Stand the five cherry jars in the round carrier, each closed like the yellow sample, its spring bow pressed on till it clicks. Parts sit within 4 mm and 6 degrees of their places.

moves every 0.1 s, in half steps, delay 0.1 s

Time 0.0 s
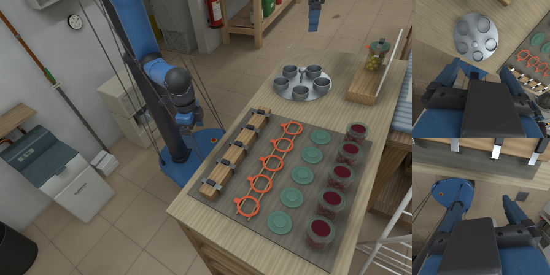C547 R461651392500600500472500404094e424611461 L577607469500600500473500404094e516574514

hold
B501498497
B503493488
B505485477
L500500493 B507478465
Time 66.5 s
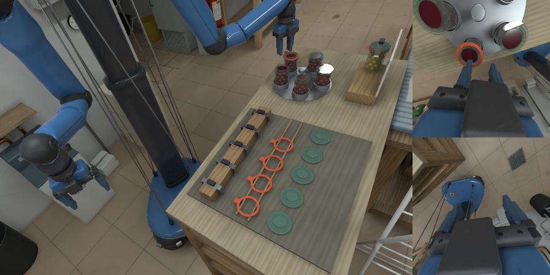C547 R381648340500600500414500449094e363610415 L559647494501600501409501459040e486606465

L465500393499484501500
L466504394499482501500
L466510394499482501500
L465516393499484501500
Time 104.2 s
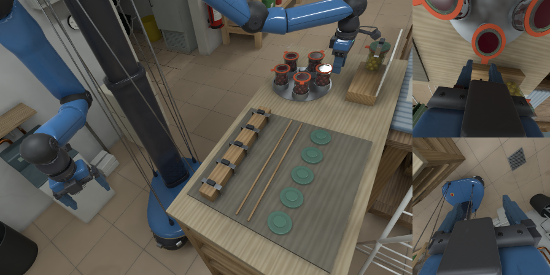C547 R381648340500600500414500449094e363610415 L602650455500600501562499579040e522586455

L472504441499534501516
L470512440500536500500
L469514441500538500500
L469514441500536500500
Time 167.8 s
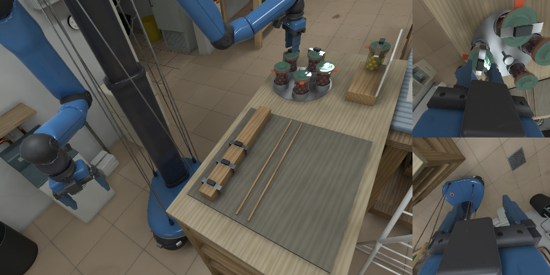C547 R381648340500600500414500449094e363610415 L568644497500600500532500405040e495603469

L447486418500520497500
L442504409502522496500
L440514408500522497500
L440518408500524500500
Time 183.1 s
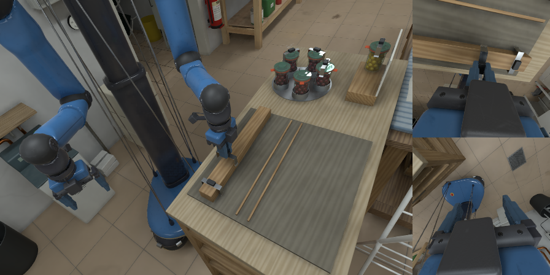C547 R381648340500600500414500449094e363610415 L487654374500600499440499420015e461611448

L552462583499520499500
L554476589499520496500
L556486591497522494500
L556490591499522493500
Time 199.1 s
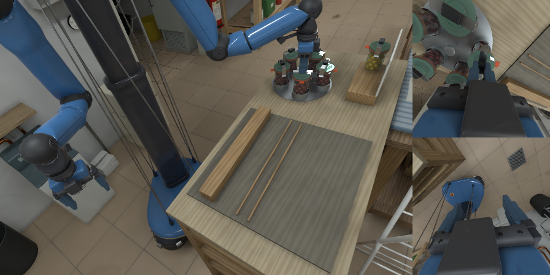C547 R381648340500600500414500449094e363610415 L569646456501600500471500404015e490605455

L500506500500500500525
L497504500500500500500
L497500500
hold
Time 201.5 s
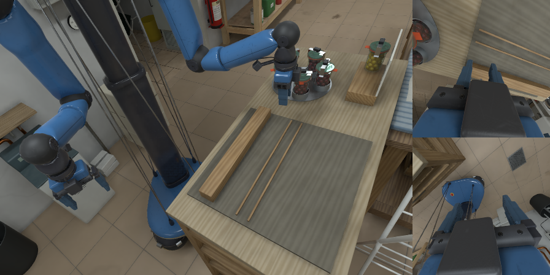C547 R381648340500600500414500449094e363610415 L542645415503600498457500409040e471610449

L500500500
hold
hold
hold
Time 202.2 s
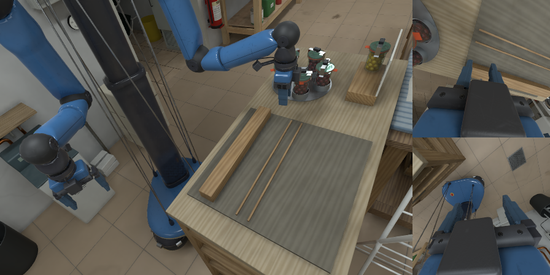C547 R381648340500600500414500449094e363610415 L542645415503600498457500409040e471610449

done
